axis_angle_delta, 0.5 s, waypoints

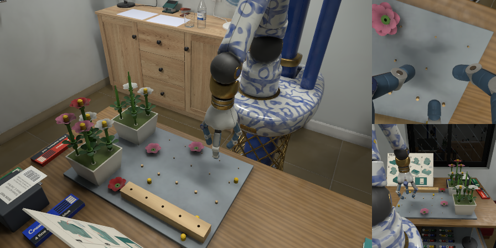R 411 14 893, 0 -1 -100, 22 97 -1, 53, tips 0 -35 147, 30 17 147, -29 18 147. Base. Camera 968 263 1426, -67 -44 -60, -54 84 -1

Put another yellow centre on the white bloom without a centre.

position: 0.7 7.4 -4.8; rotation: 0.95 0.21 0.25 0.4; gripper: 5.3; index: 0.0 0.0 0.0; middle: 0.1 0.0 0.0
base: 0.0 0.0 0.0
